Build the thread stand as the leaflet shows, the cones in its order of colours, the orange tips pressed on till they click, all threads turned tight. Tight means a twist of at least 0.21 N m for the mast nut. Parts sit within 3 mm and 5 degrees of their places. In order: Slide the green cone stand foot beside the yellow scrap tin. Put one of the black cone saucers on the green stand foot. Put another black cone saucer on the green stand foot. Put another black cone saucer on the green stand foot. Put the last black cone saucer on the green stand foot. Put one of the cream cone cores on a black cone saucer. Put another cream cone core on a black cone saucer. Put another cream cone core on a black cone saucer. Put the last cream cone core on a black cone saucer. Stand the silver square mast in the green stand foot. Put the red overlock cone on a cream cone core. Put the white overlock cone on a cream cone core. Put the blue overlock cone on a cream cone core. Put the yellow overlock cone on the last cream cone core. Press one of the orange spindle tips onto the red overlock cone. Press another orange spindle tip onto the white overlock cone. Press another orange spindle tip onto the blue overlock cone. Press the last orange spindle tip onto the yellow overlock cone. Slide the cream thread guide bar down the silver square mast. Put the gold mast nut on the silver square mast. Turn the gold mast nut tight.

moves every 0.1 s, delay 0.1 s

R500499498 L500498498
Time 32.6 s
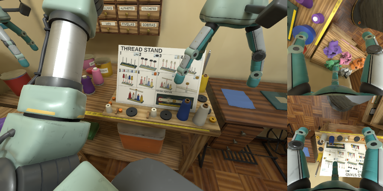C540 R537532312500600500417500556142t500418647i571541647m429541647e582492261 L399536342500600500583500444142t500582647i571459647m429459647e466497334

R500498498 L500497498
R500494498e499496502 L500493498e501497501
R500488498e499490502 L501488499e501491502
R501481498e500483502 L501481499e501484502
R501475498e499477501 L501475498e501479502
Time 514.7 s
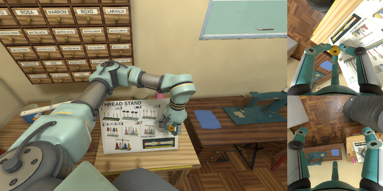C540 R614532246500600500417500556142t500418647i571541647m429541647e622505184 L529617333501600500402500519024t500519647i517490646m482490646e465561355

L428486514500482500500e425492494
L428486514500482501500e426490489
L428486514500482501500e425488484
L429486514500482500500
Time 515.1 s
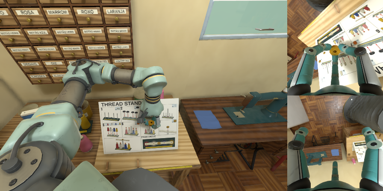C540 R614532247500600500417500556142t500418647i571541647m429541647e622505184 L506613337501600500400501498024t500519647i517490646m482490646e441559354

L429486514500482500500
L429485514500482500500
L429485513500482501500
L429486513500482501500
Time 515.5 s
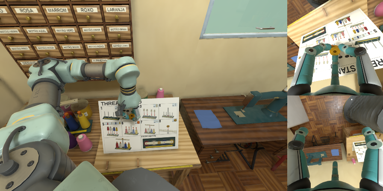C540 R614531247500600500417500556142t500418647i571541647m429541647e622504184 L483607342501600500402501478024t500519647i517490646m482490646e416554345

L429486513500481500500e440493454
L429486514500481500500
L429485514500482500500
L429486513500482501500
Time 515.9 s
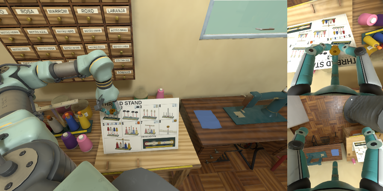C540 R614532247500600500417500556142t500418647i571541647m429541647e622505184 L460604347501600500409501458024t500519647i517490646m482490646e395554330

L429486513500482501500
L430486513500482501500
L430485514500482500500
L430486513500482500500
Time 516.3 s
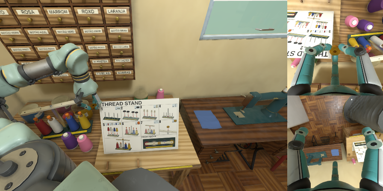C540 R615532247500600500417500556142t500418647i571541647m429541647e623505185 L437600352501600500419501441024t500519647i517490646m482490646e382553314

L429485514500481501500
L429485513500481501500e486498472
L429485513500482501500
L430485513501482500500
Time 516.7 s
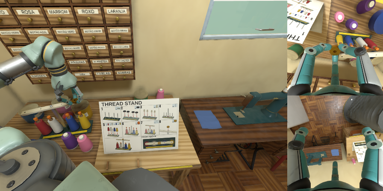C540 R615532247500600500417500556142t500418647i571541647m429541647e623505185 L414596357501600500434501425024t500519647i517490646m482490646e375552302

L431486513500482501500
L436488512500480501500
L442492510500479501500
L446503510501482501500
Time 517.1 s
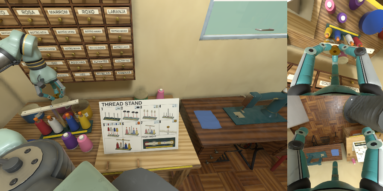C540 R615532247500600500417500556142t500418647i571541647m429541647e623505185 L392592362501600500451500413024t500519647i517490646m482490646e373550296

L448515509501486501500e500505502
L457529507e499512500
L470539505
L484538503
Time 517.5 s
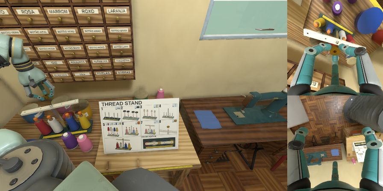C540 R615532247500600500417500556142t500418647i571541647m429541647e623505185 L376598365501600500465500406024t500519647i517490646m482490646e373551296

L493532500
L498520499
hold
Lt500492496i492503497m509506496
